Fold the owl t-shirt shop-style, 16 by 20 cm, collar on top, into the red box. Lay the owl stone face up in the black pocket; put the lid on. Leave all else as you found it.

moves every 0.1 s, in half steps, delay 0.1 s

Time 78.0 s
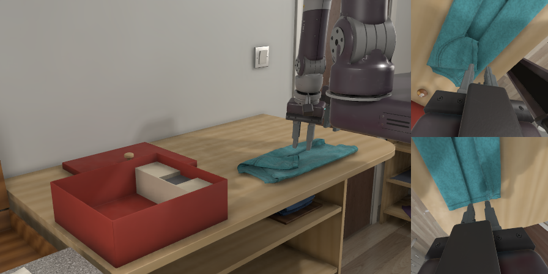C517 R599599602490599510435486575026e614474585 L565598551497599514593508465026e571474524

hold
B500500499
B498502491
B494505476
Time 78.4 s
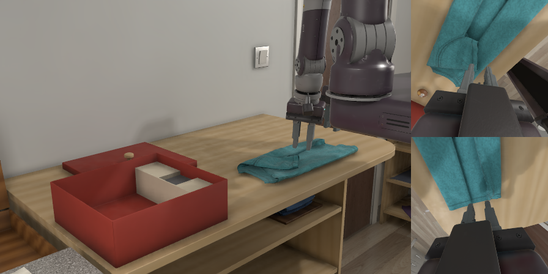C517 R600599602490599510435486575026e614474585 L566598552497599514593508465026e571474524

B489508459
B485510445
B483512436
B483513432
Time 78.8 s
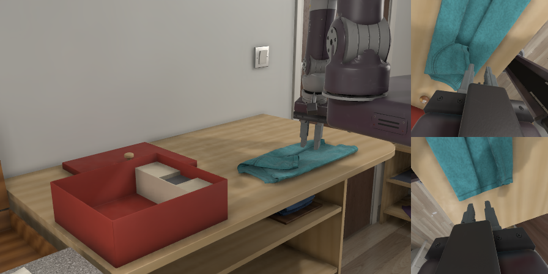C517 R613599598492599511446486583026e624474580 L573598553499599514588507453026e574474525

B483513434
B484512440
R498498500 B487510451
Le499498508 B492507466
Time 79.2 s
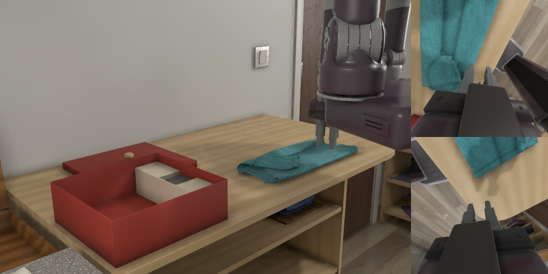C517 R632599590494599513462486591026e639474570 L584598553502599514577508437026e580474525

B496503482
hold
hold
hold
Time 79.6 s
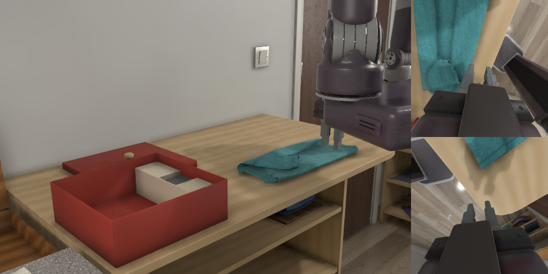C517 R636599587495599513467486593026e644474566 L586598553502599514574508433026e582474526

hold
hold
R495496497500506502500 L499496508498508500500
R490496500498514502504 L499494522496518501503e498502510
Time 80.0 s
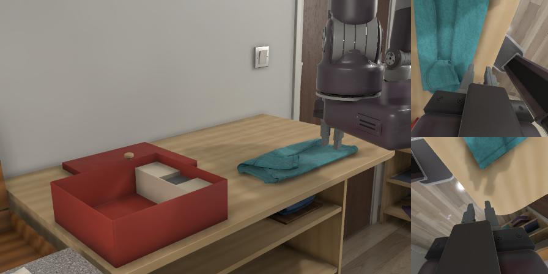C517 R636599587495599513467486593026e644474566 L586597553502599513574507433026e582474526

R484498500497524505500e487498508 L499492536492526503500e495508509
R482496499495528505503e483494519 L497490545490532503504e498506502
R480494499495530505500 L495490549490534503500
R480496499495530507500e489498506 L497492549490534503500e499510535
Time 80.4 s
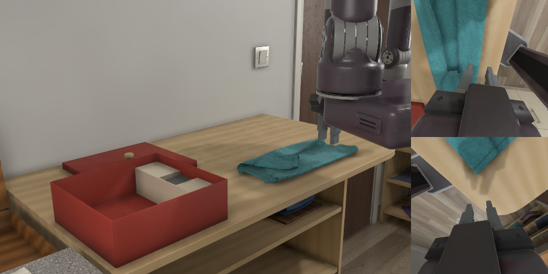C517 R632598588494599511484488598032e642473568 L586596562502600507558505419031e581475528

R480498499495530507500 L499492547492536503500
R482498499497528505500 L503494544494536503503
R482498499497526505500 L502498542496536503500
R482498499497524505503 L502500540498536500500
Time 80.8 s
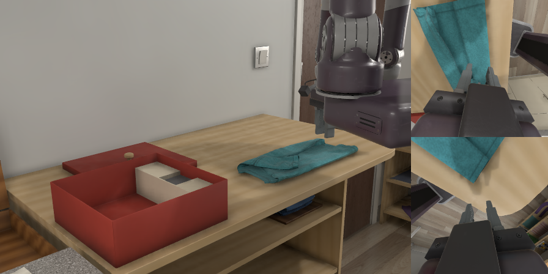C517 R628598588493599510506491599032e639473569 L586595572500600501534501406034e581478535

R482500499494524503500 L502500538498536500500
R482502499496524503500 L504502538498536500500
R484502498496522503500 L506504538498536500500
R486500498496520503500 L505504536498534500500
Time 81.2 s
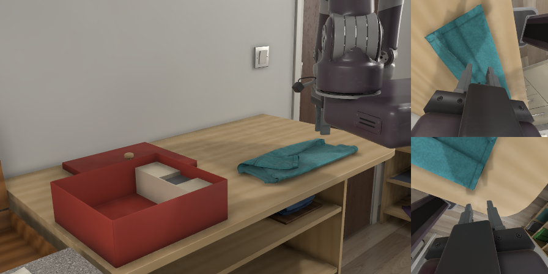C517 R624598589492599508524494597035e635472572 L587596581500600498508498400034e582482540

R486502498496522503500 L505502536500536500500
R484502498497522505500 L505504536500536500500
R482502499497522505500 L503504536500536500500
R482502499496522503500 L503504536498536500500
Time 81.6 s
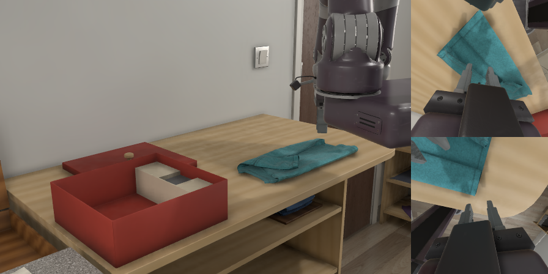C517 R621599589491599507540497592035e632473573 L588597589499600497481497402034e583487545

R484500498496522503500 L505504536498536500500
R484500498494522503500 L505504536500536500500
R484502498494522503500e495508497 L506504538500536500500e503528520
R482502501496522503500e499508492 L506504538500538500500
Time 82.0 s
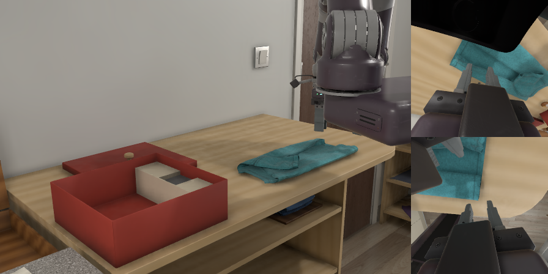C517 R617599589490599506554501584035e630473574 L589597598497600496455495411034e584492550

R483502496494522503500 L503506536500538500500
R482496499494524503500 L504498538500536500500
R482500499494524503500 L505504536498536500500
R484502500494522503500 L505504536498534500500
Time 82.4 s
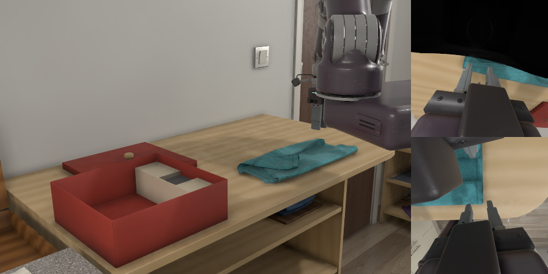C517 R613600590488599505567504574035e629475572 L590599606496600495432494427034e585499553

R488502500496516501500e498502502 L504504528500526500500e503520520
R491500497498510500500 L503502518502518500500
R493498497500506500500 L501500506502510500500
hold
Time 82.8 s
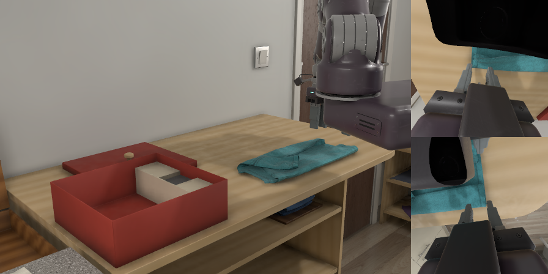C517 R610600590488599503575507566035e627476572 L591600612495600495420493441034e586504557

L500498498500500500500
R502500498 L500498498
hold
hold
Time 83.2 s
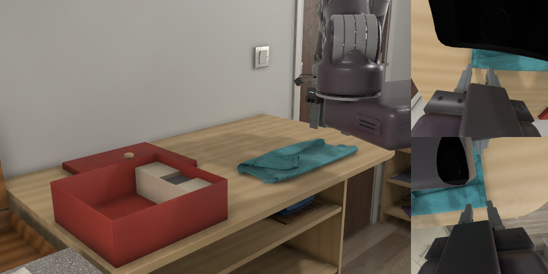C517 R610600590488599504575507566035e627476572 L591600612495600495419493441034e586504557

hold
R499508496 L500508498
R499520494 L500520498
R499532494502500500500e493514509 L498534498e500522512
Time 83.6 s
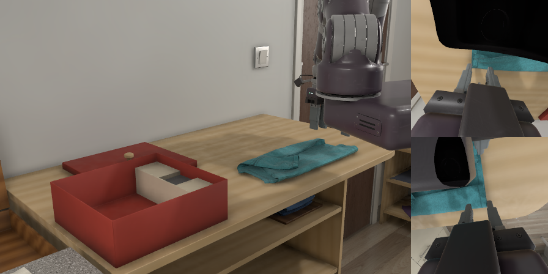C517 R610602590488599504575507566035e627476572 L591601612495600495419493441034e586505558

R501540494e484536515 L498540498
R501544496502500498500 L499544496
R499542496 L500540498
R501534496 L500532498
